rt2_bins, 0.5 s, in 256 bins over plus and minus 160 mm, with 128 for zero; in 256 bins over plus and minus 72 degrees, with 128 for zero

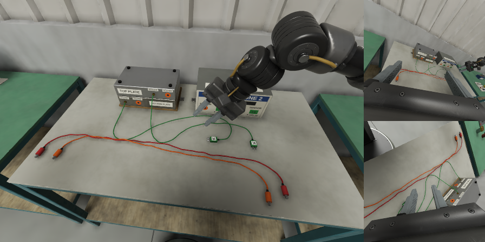R 481 -43 248, 5 54 -84, 37 78 52, 37. L 272 554 402, 88 -38 -29, -30 -91 29, 110. Base. Head 3 48. Camera 129 4 619, 67 3 -74, 5 -100 0

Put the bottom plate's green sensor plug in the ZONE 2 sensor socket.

0 173 83 39 106 160 62 170 128 128 128 128 128 128 0 128 128 128 128 128
